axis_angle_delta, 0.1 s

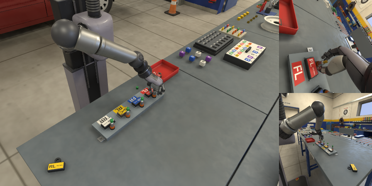R 451 22 904, 0 0 -100, 83 55 0, 24, tips 13 21 104, 20 58 105, 6 57 105, -8 34 55. Base. Camera 852 -548 1524, -49 55 -68, 72 69 4

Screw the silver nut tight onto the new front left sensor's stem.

position: -0.1 0.1 -0.1; thumb: 0.0 0.0 0.0; index: 0.0 0.0 0.0; middle: 0.0 0.0 0.0; ring: 0.0 0.0 0.0
base: 0.0 0.0 0.0
